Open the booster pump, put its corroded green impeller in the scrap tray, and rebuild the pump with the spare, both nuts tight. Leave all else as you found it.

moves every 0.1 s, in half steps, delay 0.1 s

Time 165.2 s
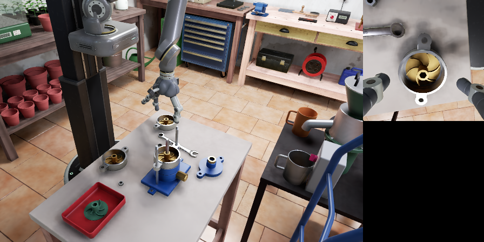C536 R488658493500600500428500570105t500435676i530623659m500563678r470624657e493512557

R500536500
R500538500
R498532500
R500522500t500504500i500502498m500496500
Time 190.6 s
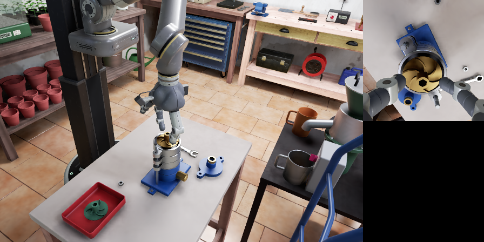C536 R493624416500600500450500586047t500462676i530625656m500533678r470625657e488522509

Rt500505500m500496500
Rt500502500
Rt500507498i500496504m500489497r500497502
Rt500503499i500499501m500496499r500499500
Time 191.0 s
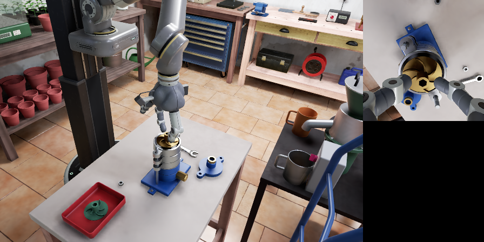C536 R493624416500600500450500586033t500470676i530625656m500526678r470625657e488522509

Rt500509498i500495504m500488497r500497503
Rt500500501i500501499m500505502r500502498
Rt500499501i500504496
Ri500505496
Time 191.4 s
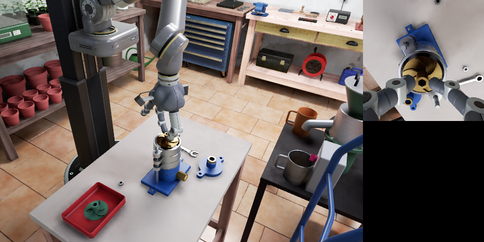C536 R493624416500600500450500586022t500475675i530619662m500520677r470623659e488522509

Ri500505496r500505496
Ri500504496r500505496
R500502500i500502498
Ri500502498
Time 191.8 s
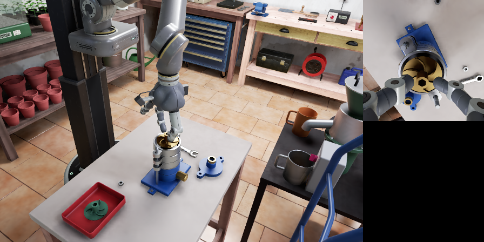C536 R493624416500600500450500586029t500473676i530623659m500525678r470623658e488522509

R500502500i500504497
R500504500
R502508500i500502498
R502510500
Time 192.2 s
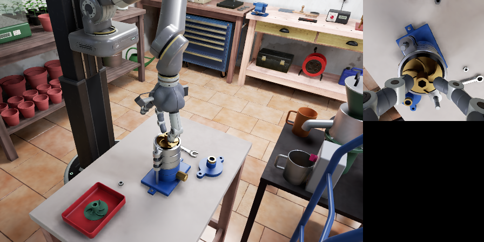C536 R493624416500600500450500586029t500473676i530625657m500525678r470625657e488523509

Rt500504500m500495500
R500502500
Rt500504500m500495500
Rt500504500m500495500
